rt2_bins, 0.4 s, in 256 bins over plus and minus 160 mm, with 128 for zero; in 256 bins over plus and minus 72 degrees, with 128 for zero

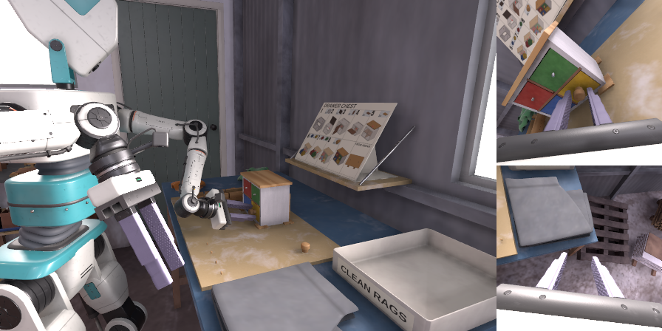R 451 -364 182, 45 -14 -88, 0 -99 15, 55. L 558 203 53, 72 61 -32, 30 -69 -66, 35. Base. Camera 601 -770 448, -5 97 -22, 100 5 0

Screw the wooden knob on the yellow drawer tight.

0 128 128 128 128 128 128 146 127 129 128 42 97 142 190 128 128 128
